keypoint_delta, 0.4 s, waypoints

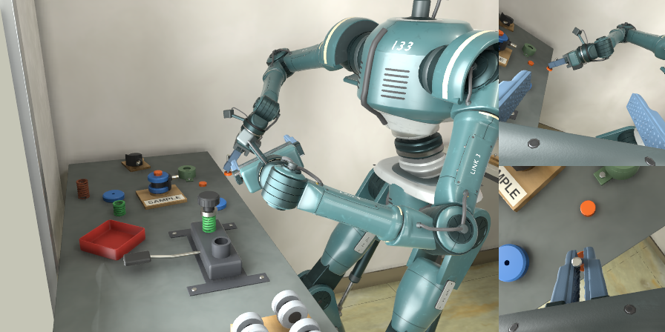R -56 499 1283, -52 85 3, 6 1 100, 7. L 31 323 903, -15 7 99, 89 -42 16, 110. Base. Camera 574, 1 36 93, 100 -1 0

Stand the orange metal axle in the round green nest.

R501499500500501506499500493 L501500500500499500500499500 B557475460
